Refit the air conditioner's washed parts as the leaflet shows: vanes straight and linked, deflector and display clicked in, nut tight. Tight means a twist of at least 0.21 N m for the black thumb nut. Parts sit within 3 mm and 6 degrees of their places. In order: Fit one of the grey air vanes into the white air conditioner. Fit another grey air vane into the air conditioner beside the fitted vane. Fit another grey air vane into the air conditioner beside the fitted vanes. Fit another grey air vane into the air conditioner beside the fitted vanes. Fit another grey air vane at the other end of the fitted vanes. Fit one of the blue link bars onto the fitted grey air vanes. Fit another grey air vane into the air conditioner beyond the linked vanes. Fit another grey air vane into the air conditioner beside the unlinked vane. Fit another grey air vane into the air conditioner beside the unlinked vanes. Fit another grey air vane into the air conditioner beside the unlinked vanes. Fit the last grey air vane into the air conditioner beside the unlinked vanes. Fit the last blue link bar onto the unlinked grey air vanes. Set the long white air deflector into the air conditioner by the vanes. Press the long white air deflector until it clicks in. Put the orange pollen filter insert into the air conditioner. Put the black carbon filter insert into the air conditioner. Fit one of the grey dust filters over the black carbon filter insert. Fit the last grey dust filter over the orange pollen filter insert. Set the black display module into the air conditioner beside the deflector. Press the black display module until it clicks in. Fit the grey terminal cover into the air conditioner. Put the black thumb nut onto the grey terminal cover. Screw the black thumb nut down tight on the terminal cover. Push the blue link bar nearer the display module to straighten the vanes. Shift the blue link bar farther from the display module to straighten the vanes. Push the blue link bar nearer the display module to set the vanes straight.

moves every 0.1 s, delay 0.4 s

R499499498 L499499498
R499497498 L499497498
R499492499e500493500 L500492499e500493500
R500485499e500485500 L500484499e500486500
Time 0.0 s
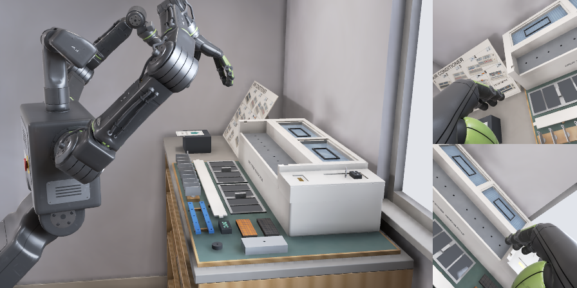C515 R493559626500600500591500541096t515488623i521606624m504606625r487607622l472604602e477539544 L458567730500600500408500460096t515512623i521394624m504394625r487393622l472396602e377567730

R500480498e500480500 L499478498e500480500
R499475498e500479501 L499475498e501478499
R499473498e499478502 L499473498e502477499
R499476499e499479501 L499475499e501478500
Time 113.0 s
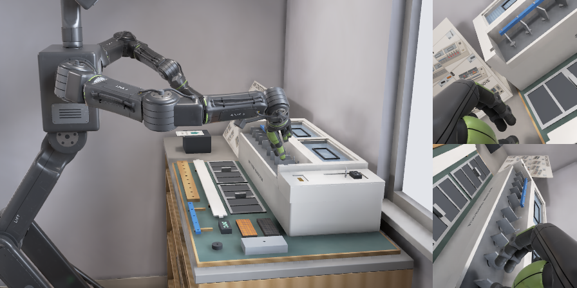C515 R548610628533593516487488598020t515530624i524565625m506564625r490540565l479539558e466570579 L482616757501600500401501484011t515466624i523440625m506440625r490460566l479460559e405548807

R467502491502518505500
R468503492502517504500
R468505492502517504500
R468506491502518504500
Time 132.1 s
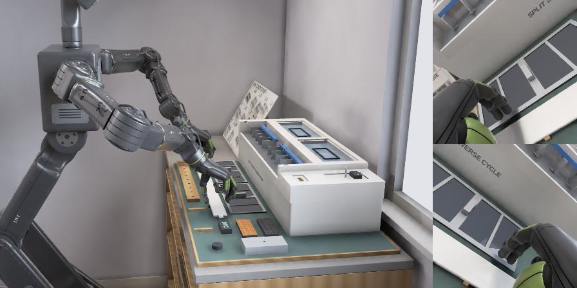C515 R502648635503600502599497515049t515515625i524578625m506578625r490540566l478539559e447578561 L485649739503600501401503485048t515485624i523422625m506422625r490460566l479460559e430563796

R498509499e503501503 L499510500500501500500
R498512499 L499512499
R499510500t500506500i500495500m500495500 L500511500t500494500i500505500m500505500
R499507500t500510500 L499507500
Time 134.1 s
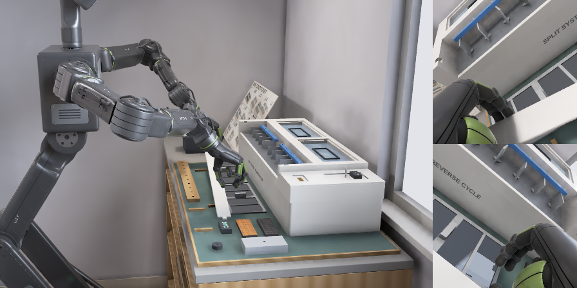C515 R513634635502600502599498516023t516528623i523565625m506567624r490540565l479539558e450572562 L496635739503600501401503486035t514478624i524429625m506428625r491460559l479460553e432555794

R537467501 L537467501e513487484
R540473501 L540473502r500499499e516491481
R540481501 L540481502
R529497501 L529497502
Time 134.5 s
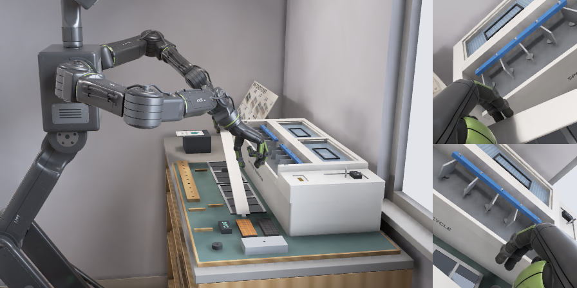C515 R528618635502600502599498516028t515526624i524569625m506568625r490540566l479539560e456566567 L511619739503600501401503485035t514478624i524429625m506428625r490459557l478458551e435546790

R516510501 L516511502t506480495i499503499m499515495r500499499
R506510501 L506510501
R500503500 Lt511480495m499517494
hold
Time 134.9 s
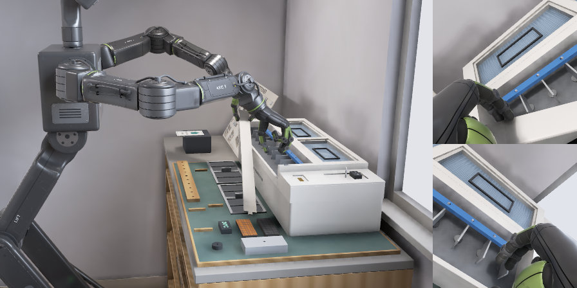C515 R545609636502600502599498516028t515525624i524569625m506568625r490540566l479539560e464562575 L528609740502600500401502485032t512476623i523434624m507425626r490458556l478458551e442542782

Lt513480496
hold
hold
Lt513479495
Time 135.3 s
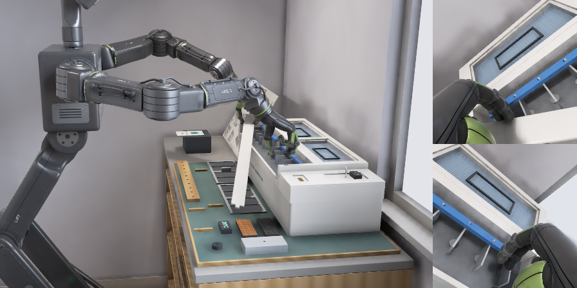C515 R548612636502600502599498516028t515525624i524569625m506568625r490540566l479539560e466563578 L531613740502600500401502486032t509476623i523434624m507425627r490457555l478458550e444544780

hold
L499500500
Lt514479495i499501500
hold
hold
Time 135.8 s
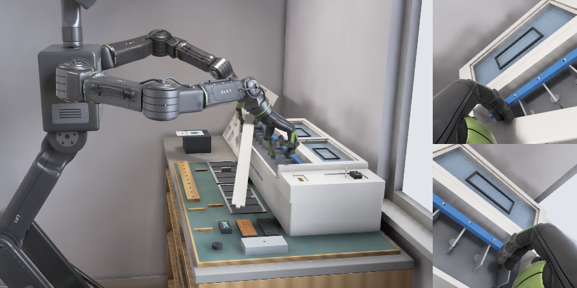C515 R548612636502600502599498516028t515525624i524569625m506568625r490540566l479539560e466563578 L531613740502600500401502486032t511477624i523434624m507425626r490457555l478458550e444544780

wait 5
L500499501501498499500t512478494m498517493
hold
hold
hold
hold
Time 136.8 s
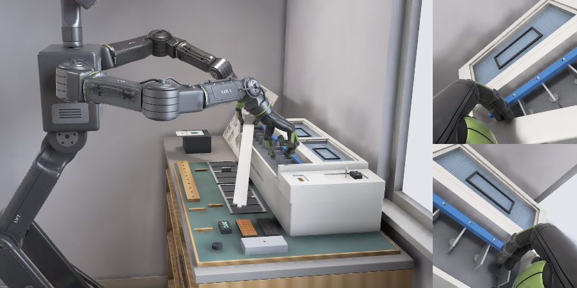C515 R548612636502600502599498516028t515525624i524569625m506568625r490540566l479539560e466563578 L531613740502600500401502486033t514477624i523434624m507425627r490457555l478458550e444544780

hold
hold
hold
hold
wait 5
